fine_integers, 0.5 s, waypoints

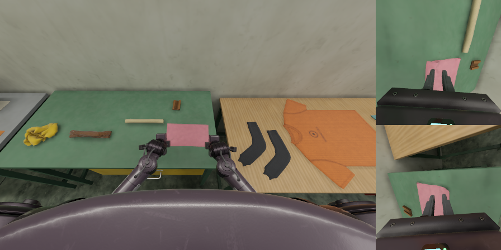R 453 -136 960, 57 0 -82, -82 1 -57, 18. L 464 139 959, 57 0 -82, 82 0 57, 18. Base. Head 0 56. Camera 124 0 1643, 56 0 -83, 0 -100 0
45301,-13622,95964,-18635,18816,-5864,1777,46400,13867,95878,18690,18753,5867,1792,0,0,0,-16,9785

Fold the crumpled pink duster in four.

45941,-12827,95072,-15096,21888,-4713,2077,46819,13491,95005,15212,21816,4769,2292,10,1,0,-16,9782
